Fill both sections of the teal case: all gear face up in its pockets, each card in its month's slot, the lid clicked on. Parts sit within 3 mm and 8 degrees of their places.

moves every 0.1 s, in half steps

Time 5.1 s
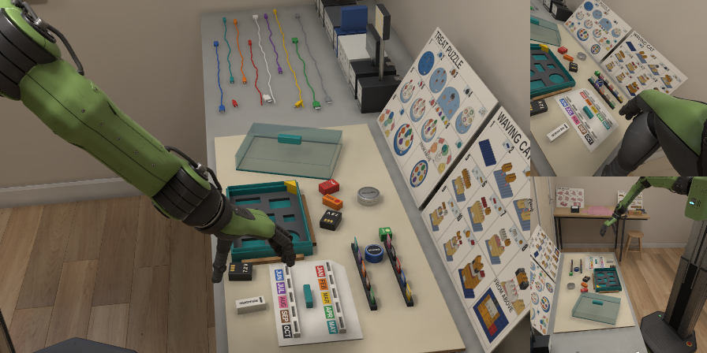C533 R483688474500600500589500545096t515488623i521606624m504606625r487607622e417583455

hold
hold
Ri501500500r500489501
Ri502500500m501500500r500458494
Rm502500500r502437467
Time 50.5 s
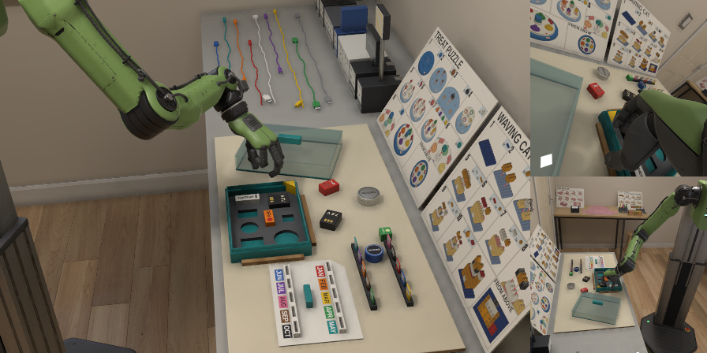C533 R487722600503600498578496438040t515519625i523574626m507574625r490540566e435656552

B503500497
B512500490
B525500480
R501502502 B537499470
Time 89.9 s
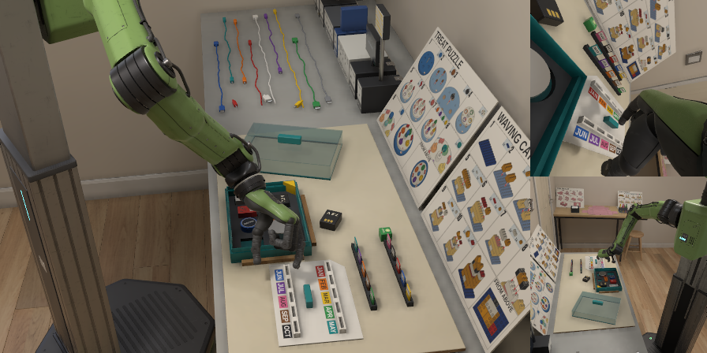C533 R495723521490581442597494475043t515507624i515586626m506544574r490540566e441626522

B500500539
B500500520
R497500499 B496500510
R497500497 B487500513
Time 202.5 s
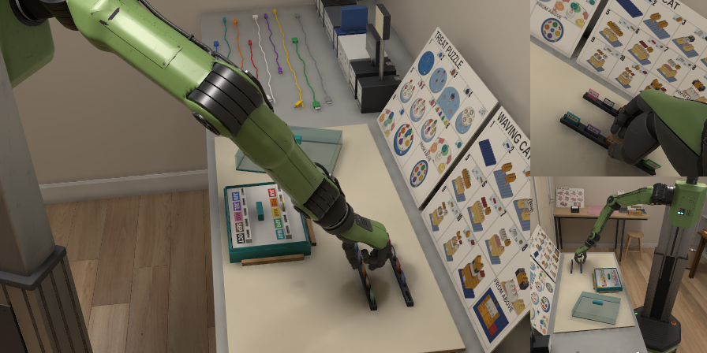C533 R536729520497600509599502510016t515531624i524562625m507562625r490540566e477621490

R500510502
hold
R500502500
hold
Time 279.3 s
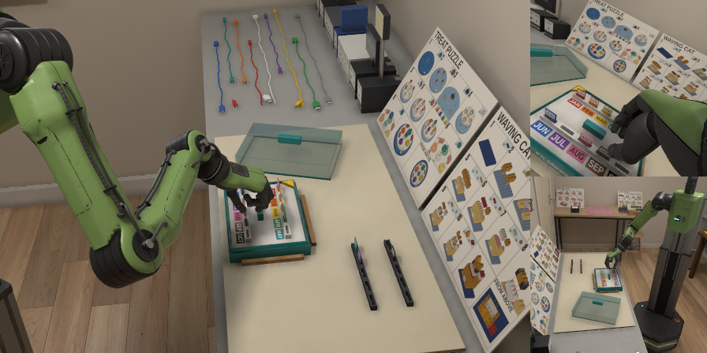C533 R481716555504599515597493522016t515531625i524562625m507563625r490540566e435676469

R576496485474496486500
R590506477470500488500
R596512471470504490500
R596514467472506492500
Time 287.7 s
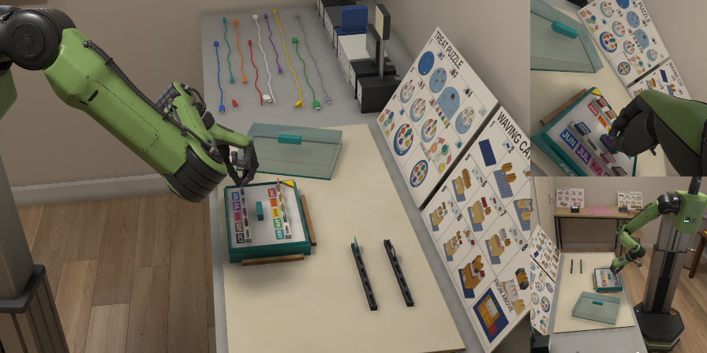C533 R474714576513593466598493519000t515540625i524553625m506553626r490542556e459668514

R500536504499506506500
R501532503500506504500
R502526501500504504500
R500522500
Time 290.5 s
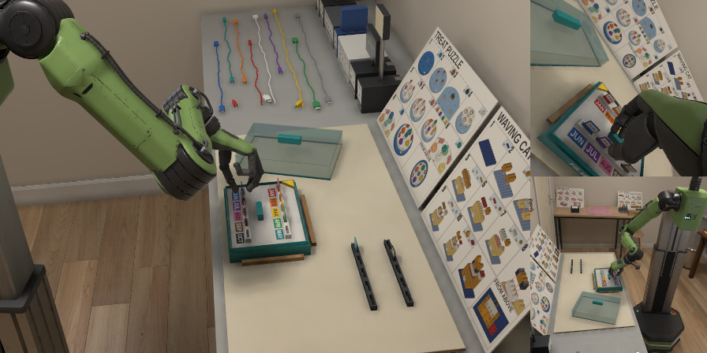C533 R475718576507594465599498515015t515532625i523562625m506562626r490540566e455666515

Re500484500
hold
hold
hold
hold
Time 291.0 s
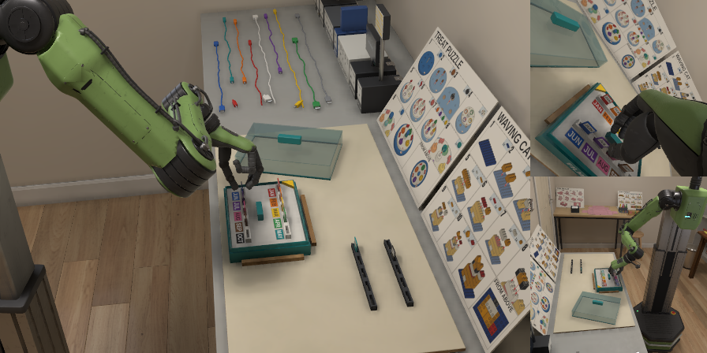C533 R475716576507594465599498514015t515532625i523562625m506562626r490540566e455664515

B500500496
B500500483
B500500464
R501500498 B500500447
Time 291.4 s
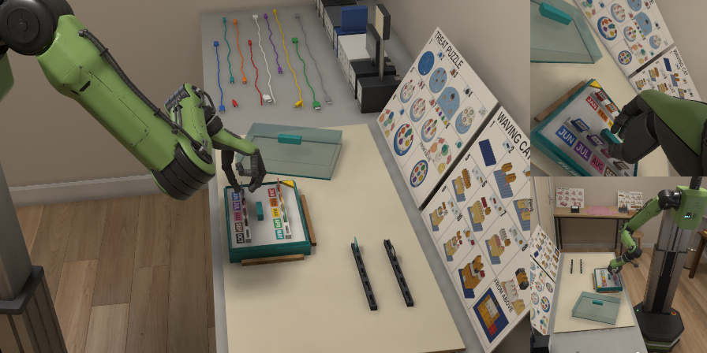C533 R477716571505594465599498510015t515532625i523562625m506562626r490540566e454664510

R502500496 B500500437
B500500436
B500500442
B500500455
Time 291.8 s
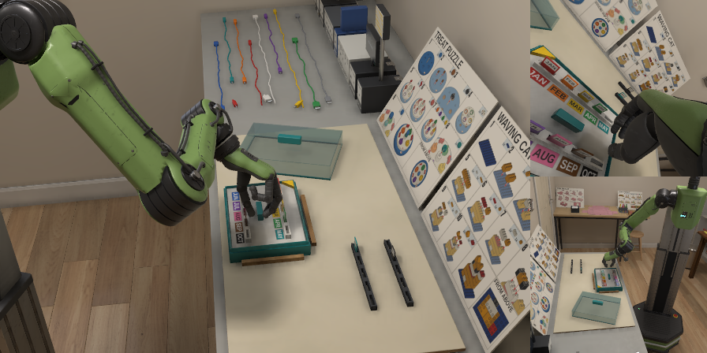C533 R485716547499594465600498492015t515532625i523562625m506562626r490540566e452664493

B500500472
hold
R499498504
hold
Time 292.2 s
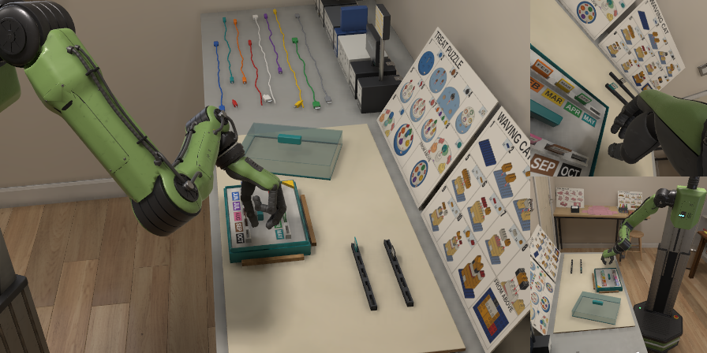C533 R486716541497594465599498487015t515532625i523562625m506562626r490540566e450664488

hold
hold
hold
R536512502496496499500
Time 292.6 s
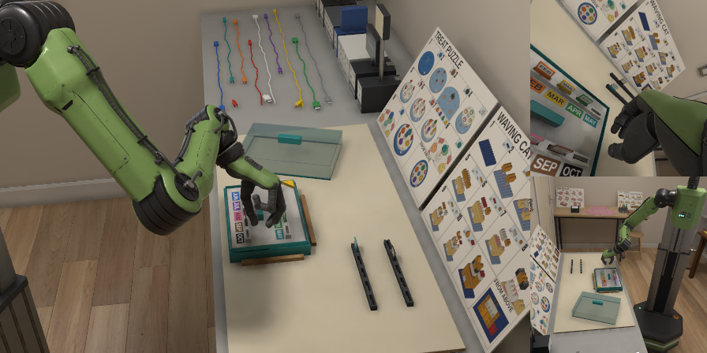C533 R486716542497594465599498487015t515532625i523562625m506562626r490540566e450664488

R572524506492490500500
R595528506490488500500
R600524503490486500500
R600520499492486498500
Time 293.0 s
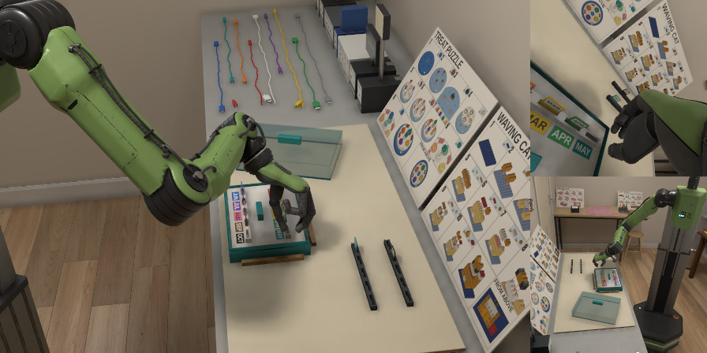C533 R501721542499591459600498494015t515532625i523562625m506562626r490540566e455663494

R600516499494486499500
R600510499494484499500
R600504499495484497500
R584504498497486497500
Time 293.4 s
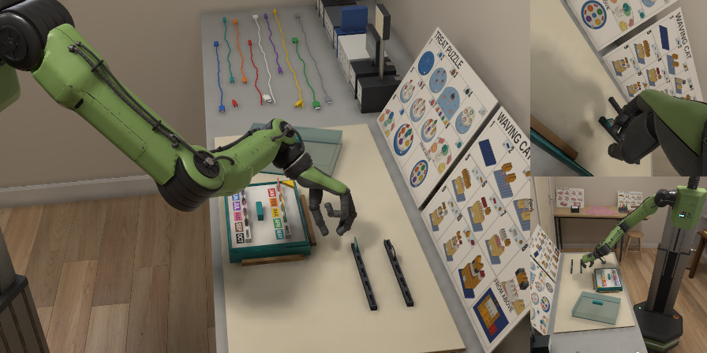C533 R525724542505589454600497505015t515532625i523562625m506562626r490540566e460661501

R564506496498490498500
R538504496500494500500
R515500497500496500500
R502500498
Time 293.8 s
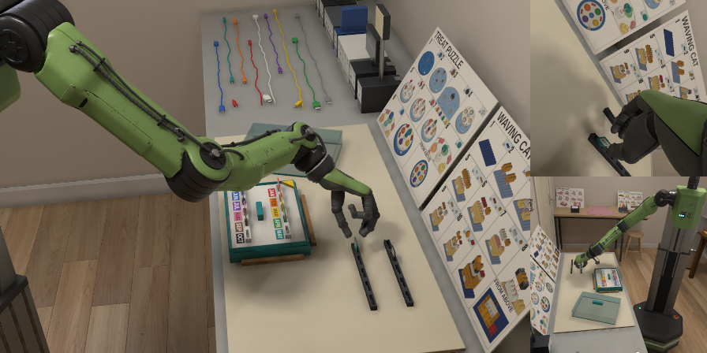C533 R534725541507588454599497510015t515532625i523562625m506562626r490540566e462660505

hold
R500498500
hold
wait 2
R498512498502500500500
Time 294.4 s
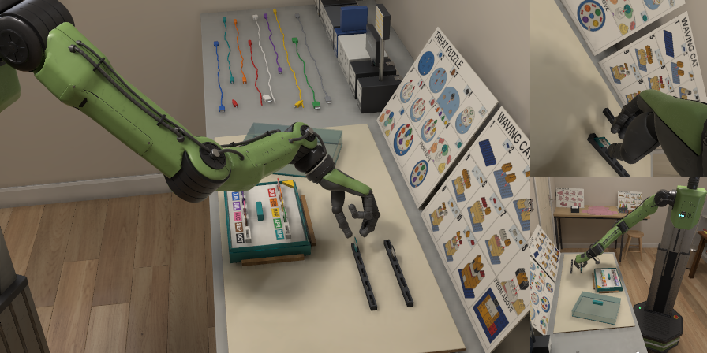C533 R534725541508588454599497511015t515532625i523562625m506562626r490540566e462660505

R499524496504500501500
R499526496504500501500
R500520498504500501500
R500514500
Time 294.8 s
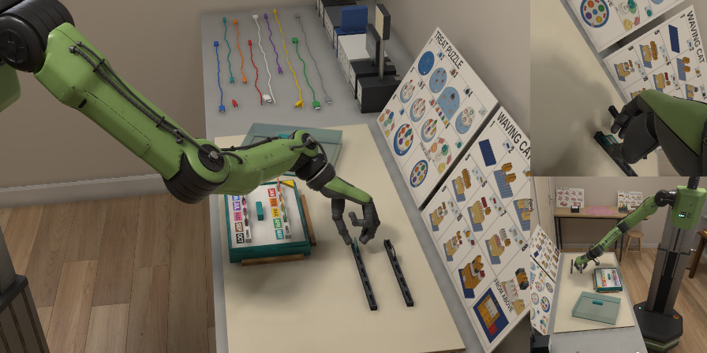C533 R534730541507590456599498511015t515532625i523562625m506562626r490540566e461661505

R500510500502500500500
hold
hold
hold
Rt500506500i500495500m500494500
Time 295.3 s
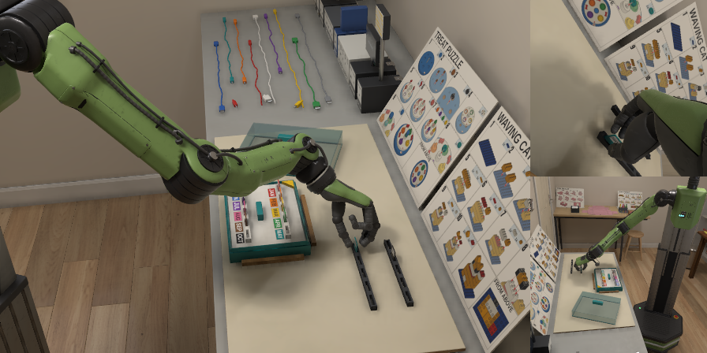C533 R534731541507590457599498511015t515532625i523562625m506562626r490540566e460661506

hold
R500502500t500506500i500495500m500494500
Rt500506500i500494500m500494500
Rt500506500i500495500m500494500
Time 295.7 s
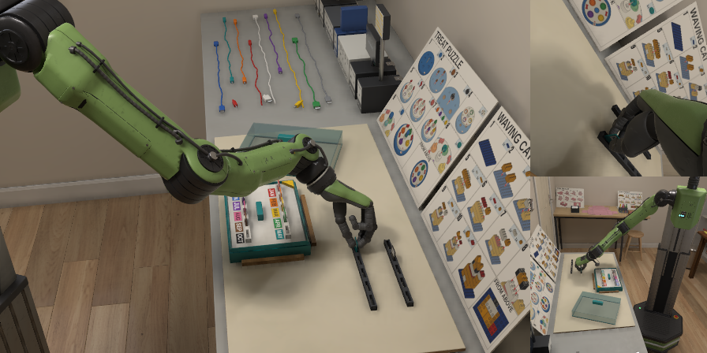C533 R534731541507590457599498511000t515539625i524555626m507554626r490540566e460662506

Rt500503499m500499499
Rt501507498i499498499m499498498r500500499
Rt501510496i499497498m499496497r500500497
hold
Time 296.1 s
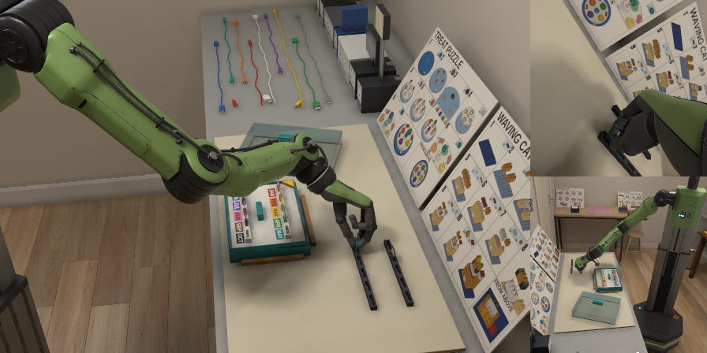C533 R534731541507590457599498511000t515541624i523554625m506554625r490540564e460662506

Rt501510497i499495498m500494498r500500497
Rt501509497r500500497
hold
Rr500500497
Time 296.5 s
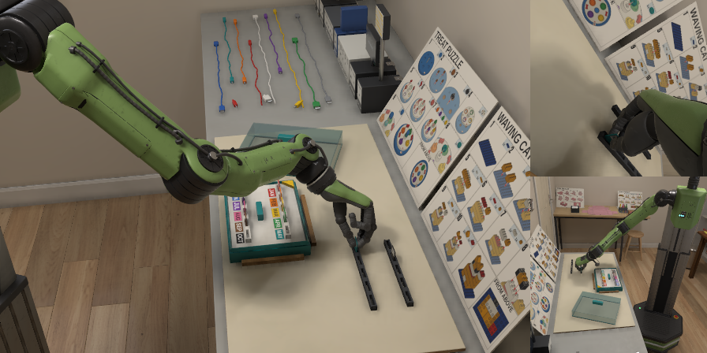C533 R534731541507590457599498511000t515540625i523554625m507553626r490540560e460662506

R498490502498502500500
R498476502497502497500t501510497r500501497
R491458504495500495500
R474446507495498493500
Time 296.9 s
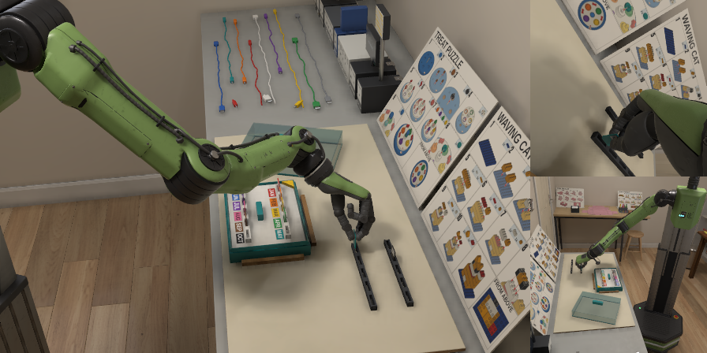C533 R533725541508589455599496511000t515540625i523554625m507553626r490541557e461660504

R454442513495496493500i499496499r500501499
R435442519497496495500
R422444520498494498500
R416448521500494498500r500501499
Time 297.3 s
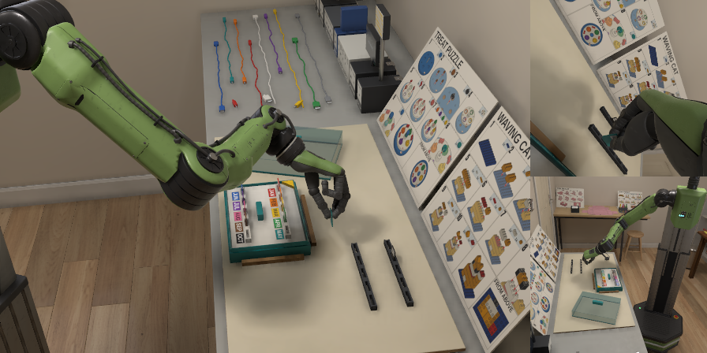C533 R521714544513588454599492514000t515541625i523554626m507553626r490542556e461657496

R414450520502494500500
R416450519502494500500
R423456516504494501500
R438464511504494501500
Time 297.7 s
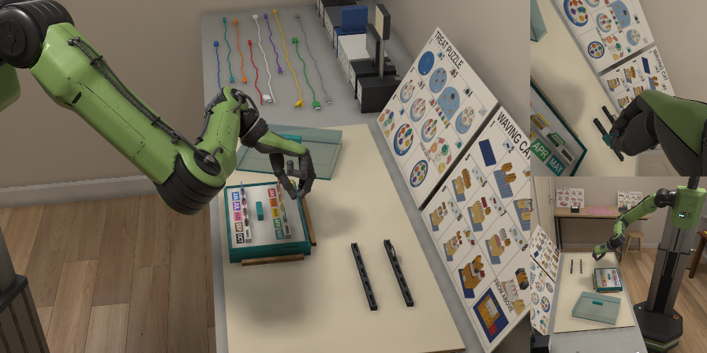C533 R503703548517589457598491519000t515541625i523554626m507553626r490543556e461656491

R458476507504496501500
R476488505
hold
hold
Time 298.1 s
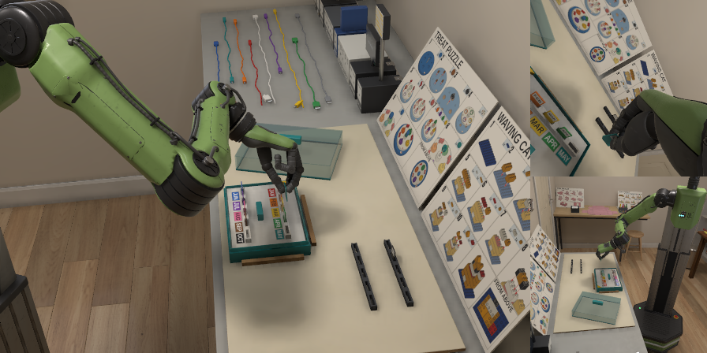C533 R498701549517589459597491520000t515541625i523554626m507553626r490543556e460656489

hold
hold
R500520500499502504500
R500538502500504508500
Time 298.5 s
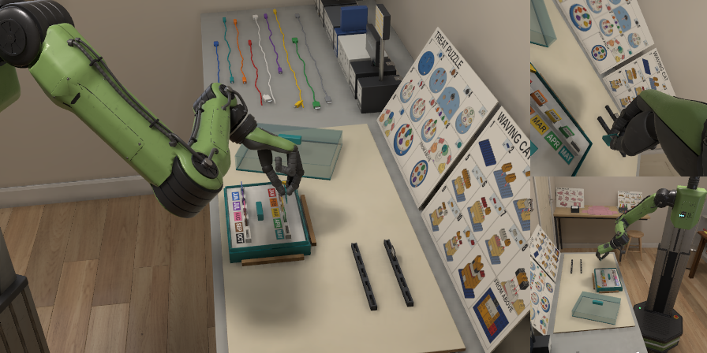C533 R498704549514590458598493519000t515541625i523554626m507553626r490543556e459657490

R500540502500504508500
R500530502501502506500
R500518500499502504500
hold
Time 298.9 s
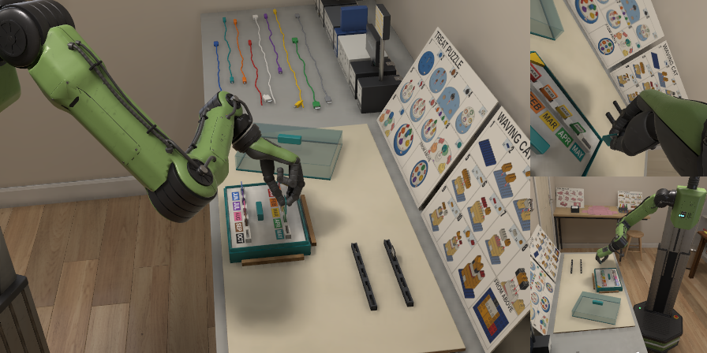C533 R498709549510590458598497518000t515541625i523554626m507553626r490543556e457660492

hold
R500500500
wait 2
R500500500
R500510500e500510500
R500526500e500526500
R500542500e498542500
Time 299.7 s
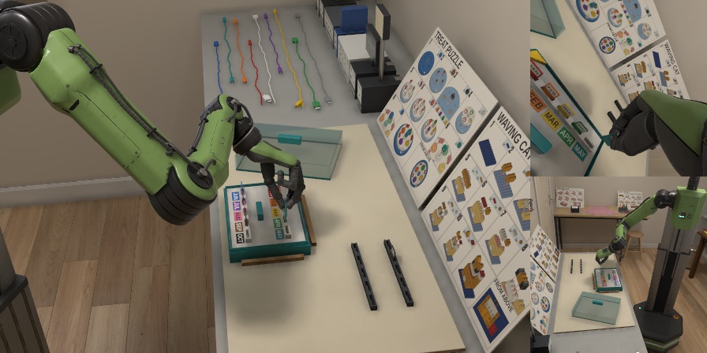C533 R498712549510590458598497517000t515541625i523554626m507553626r490543556e457663492

R500550502e498548500
R498552502e498548500
R498544502e500546500
R498528502e502532500
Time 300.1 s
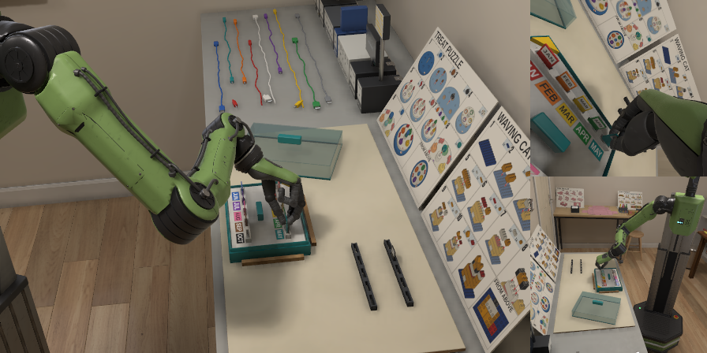C533 R498721549509590458598498517000t515541625i523554626m507553626r490543556e456673492

hold
hold
hold
R500500500
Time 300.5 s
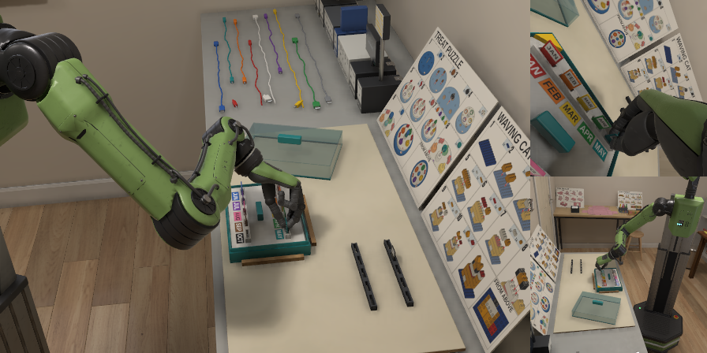C533 R498723549510590458598497517000t515540625i523554626m507553626r490543556e457675492

hold
Rt500506498i500497499m500497498
Rt500501500i500499500m500499500
Rt500499500i500501500m500501500
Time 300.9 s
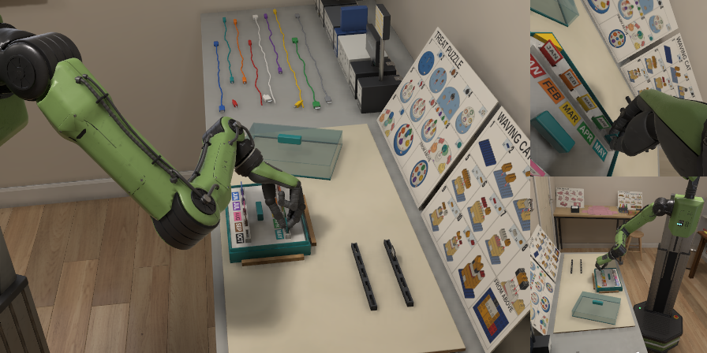C533 R498723549510590458598497517000t515540625i524554626m507553626r490543556e457675492

Rt500498500i500503500m500503500
Rt500497500i500504500m500504500
Rt500494500i500506500m500506500r500499502
Rt500494500i500505500m500506500r500499505
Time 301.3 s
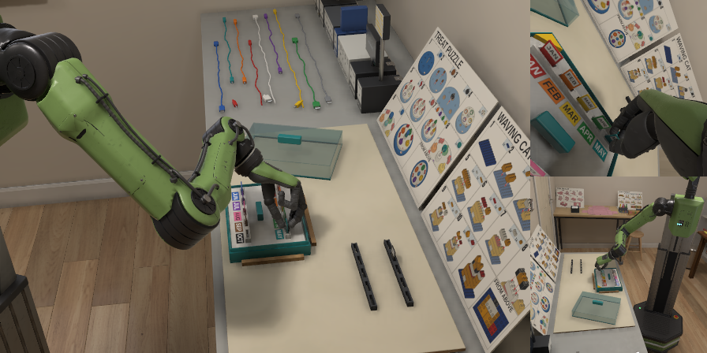C533 R498723549510590458598497517007t515536625i524559626m507558626r490543556e457675492

Rt500496499r500497506
Rr500498506
Rr500499505
hold
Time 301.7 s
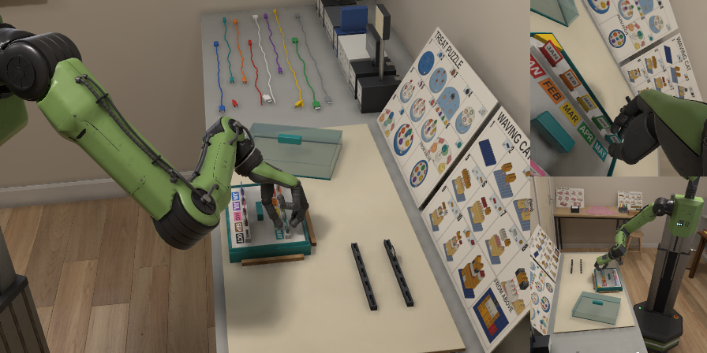C533 R498723549510590458598497517015t515532624i524562626m507562626r490540564e457675492

Rr500500502
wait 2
R500496500
R500486500e500486500
R500472500e500472500
